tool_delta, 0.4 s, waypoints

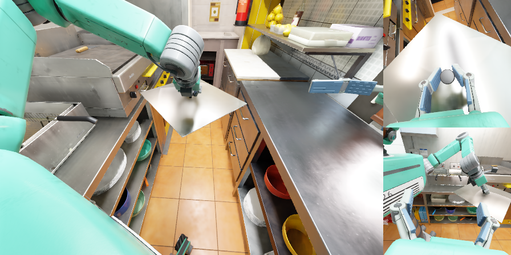R 220 106 178, -99 15 9, 11 16 98, 116. L -4 236 451, 7 74 67, 99 0 -10, 23. Base. Head 30 42. Camera 1381, 0 67 74, 100 0 0

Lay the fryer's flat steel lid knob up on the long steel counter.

R500500500500500500500 L500500499500500500489 B500500358
